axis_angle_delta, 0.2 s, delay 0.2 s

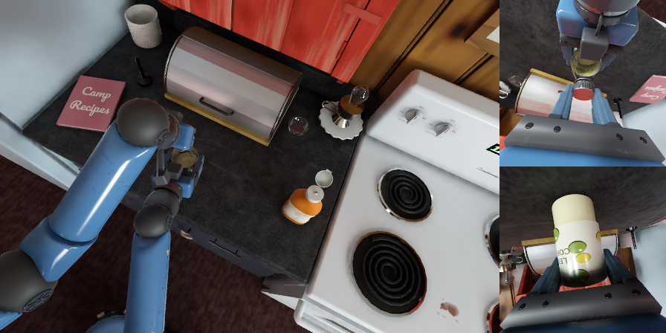R 771 82 97, 87 25 -42, -27 96 0, 73. L 769 81 203, 41 11 -91, -25 97 0, 36. Camera 531 -156 756, 41 10 -90, 44 -89 10

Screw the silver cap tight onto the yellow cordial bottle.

right position: 0.0 0.0 0.0; rotation: 0.99 0.12 0.07 0.2; gripper: 6.4
left position: 0.0 -0.3 0.0; rotation: 0.00 0.00 -1.00 43.7; gripper: 0.0
